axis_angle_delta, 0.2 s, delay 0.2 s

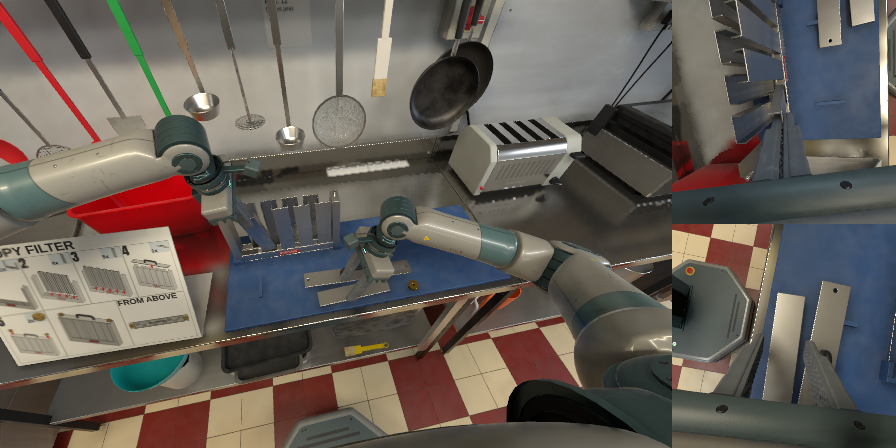R 460 -117 69, -2 36 -93, 100 4 0, 51. L 591 107 230, 24 -13 -96, -97 -1 -24, 1. Base. Head -12 49. Camera 133 -16 709, 64 -13 -75, -20 -98 0

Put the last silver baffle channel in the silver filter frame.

right position: -0.1 1.3 -3.4; rotation: 0.28 -0.92 -0.28 0.1
left position: -0.5 0.6 -0.5; rotation: 0.19 0.98 0.02 0.9; gripper: 0.0
base: 0.0 0.0 0.0
head: 0.1 0.0
